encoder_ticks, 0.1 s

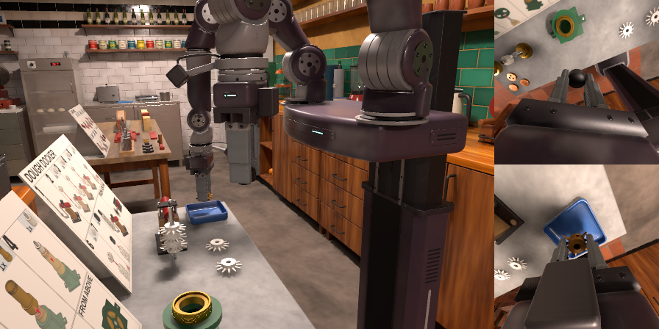R joints 9 33 45 99 4 3 10, 355 -235 68, 0 0 -100, -39 -92 0, 37. L joints 18 9 24 108 0 38 127, 382 292 283, 0 0 -100, -57 -82 0, 31. Torso joints 826. Base. Camera 519 760 420, -28 -93 -26, -96 29 -3
2152,2424,2561,3172,2094,2083,2161,37,2253,2154,2324,3281,2052,2480,3495,31,826,0,0,2048

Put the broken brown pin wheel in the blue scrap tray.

2145,2451,2601,3119,2113,2071,2150,28,2253,2160,2313,3287,2052,2479,3496,18,825,0,0,2048
